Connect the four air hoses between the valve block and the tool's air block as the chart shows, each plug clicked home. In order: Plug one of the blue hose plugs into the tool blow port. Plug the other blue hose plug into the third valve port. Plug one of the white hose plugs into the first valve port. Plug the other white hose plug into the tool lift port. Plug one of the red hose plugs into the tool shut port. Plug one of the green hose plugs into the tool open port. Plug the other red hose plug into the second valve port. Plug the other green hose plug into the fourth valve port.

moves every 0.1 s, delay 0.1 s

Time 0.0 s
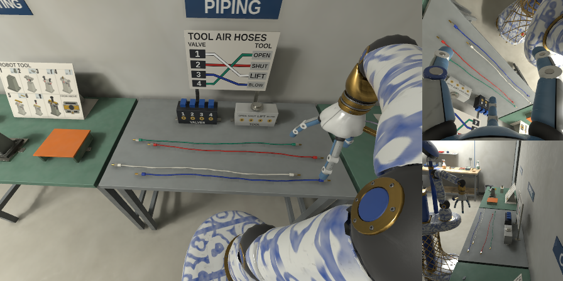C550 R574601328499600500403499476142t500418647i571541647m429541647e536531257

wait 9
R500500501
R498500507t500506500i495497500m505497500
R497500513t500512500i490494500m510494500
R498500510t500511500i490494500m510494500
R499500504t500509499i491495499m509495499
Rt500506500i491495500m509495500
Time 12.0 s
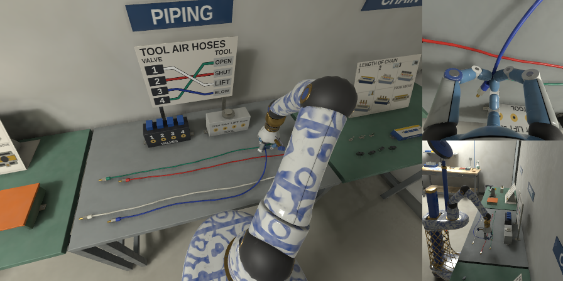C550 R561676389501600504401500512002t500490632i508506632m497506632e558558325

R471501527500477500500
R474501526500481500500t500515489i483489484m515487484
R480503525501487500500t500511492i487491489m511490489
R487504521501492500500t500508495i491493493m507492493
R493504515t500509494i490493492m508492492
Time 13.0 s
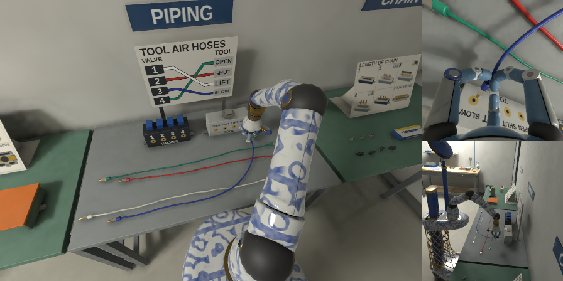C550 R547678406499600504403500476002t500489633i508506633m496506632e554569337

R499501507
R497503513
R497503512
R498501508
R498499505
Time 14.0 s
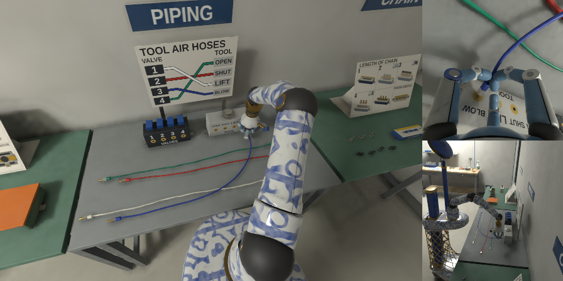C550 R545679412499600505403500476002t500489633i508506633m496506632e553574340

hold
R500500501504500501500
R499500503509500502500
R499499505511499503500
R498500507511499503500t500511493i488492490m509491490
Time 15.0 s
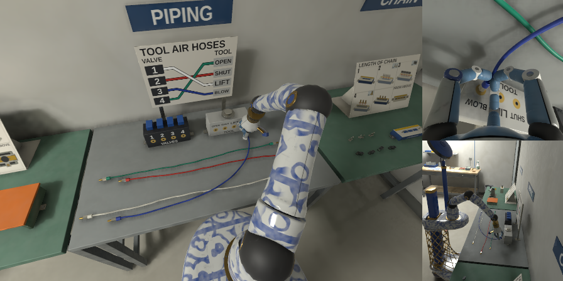C550 R544680417493596527403500476002t500490632i508506632m497506631e556569336

R497499514
hold
Rm516486482
hold
hold
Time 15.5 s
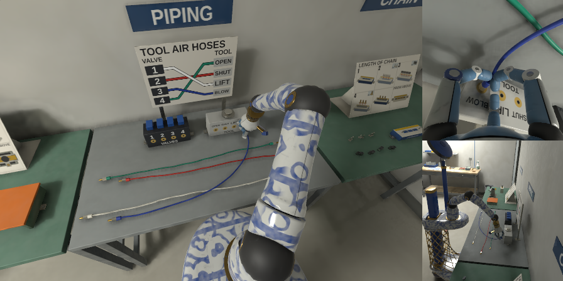C550 R544679418493596528403500476002t500490632i508506632m498506631e556570337

R500501504
R501501498
R502501495
R501500494
R501500496
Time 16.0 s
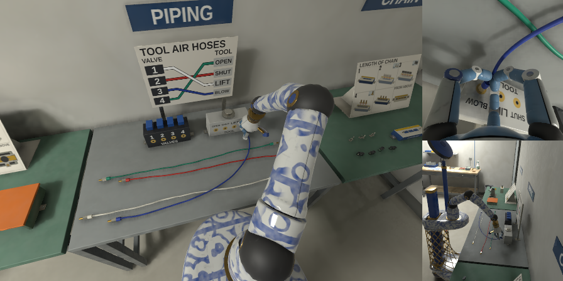C550 R545679416493596529403500476001t500490632i508506632m497506631e557568335

hold
hold
hold
hold
hold
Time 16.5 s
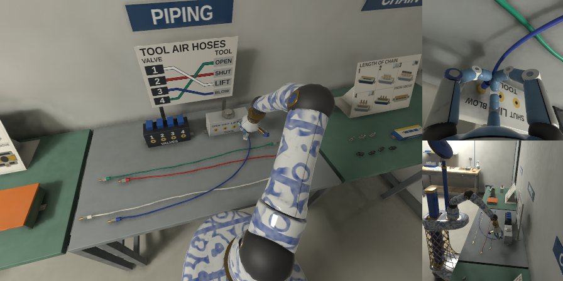C550 R545679415493596528403500476001t500490632i508506632m497506631e557568334

Rt500516488i481488482m516487482
R501501499t500510492i487491488m510491488
Rt500498498i500499497m496499497
Rt500490500i510504501m486505501
R501500495t500489501i511505502m484506502
R502500493t500490501i512505502m484505503
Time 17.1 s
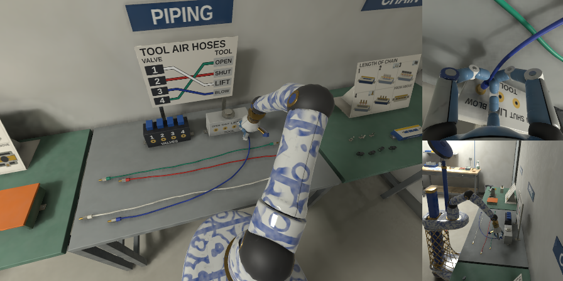C550 R545680415493596528403500476013t500484632i511508631m490508631e557568335

R502498492t500497500m493502501
R502496491i502501500m499500500
R502488491t500501500i499500500
R500481490500499500500
R490476483499497500500
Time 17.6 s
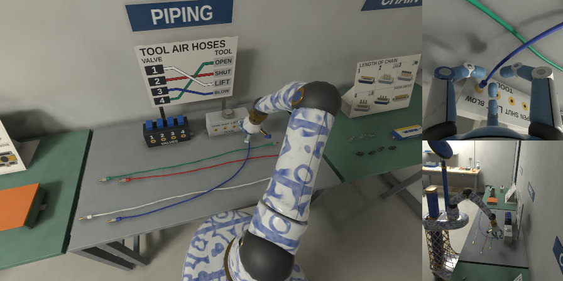C550 R546676411493596529403500476028t500478632i519511632m481511632e557564332

R477476474499494500500
R465484467498491500500
R456493463498488499500
R453499463497486499500
R451501462497484499500
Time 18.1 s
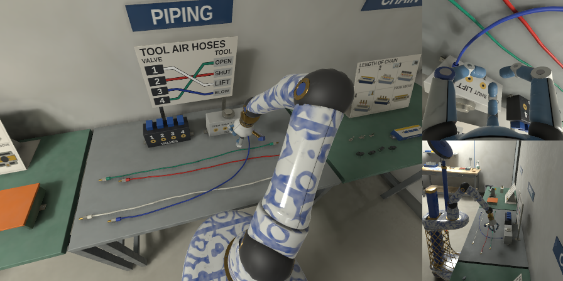C550 R530668395490596526408501461027t500478632i519511632m481511632e552552322

R451501462497483499500
R451501462496482499500
R451502463496481499500
R451502464497480499500
R451501463497480498500
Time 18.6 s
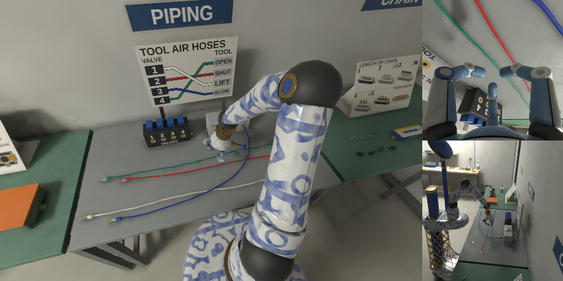C550 R504669375486598517425501434027t500478632i519511632m481511632e542546319

R451501463497479498500
R452501463497479498500
R452501463498479498500
R451501462498479497500
R451501462498479497500
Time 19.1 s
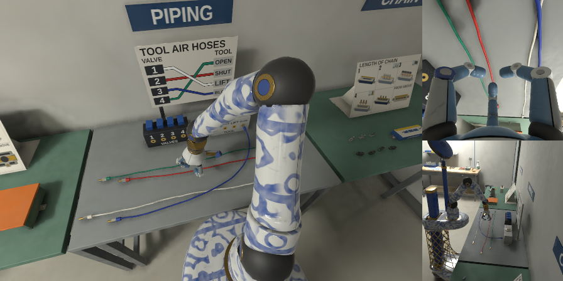C550 R478669355486599508455501411027t500478632i519511632m481511632e530545318

R451501463498480497500
R452501463499481498500
R452501463499481498500
R451501462499481498500
R451503462499483498500
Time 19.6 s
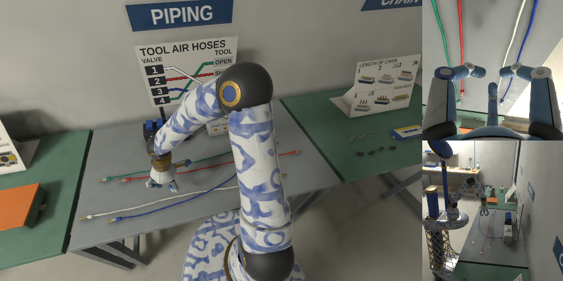C550 R452670335490599501490500400027t500478632i519511632m481511632e515547320

R452505463500485498500
R454509465500486498500
R458513467500488498500
R466516473500491499500
R473517479500493500500
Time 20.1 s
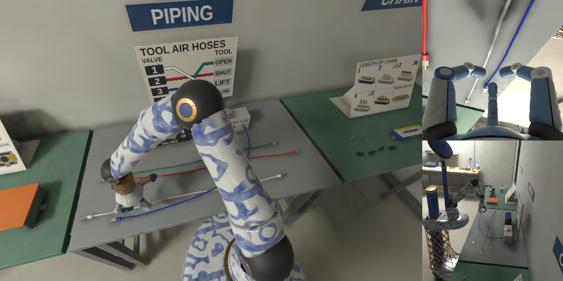C550 R429675316495600499516500401027t500478632i519511632m481511632e494556320

R481514485500496501500
R487509490501498501500
R494504495
hold
hold
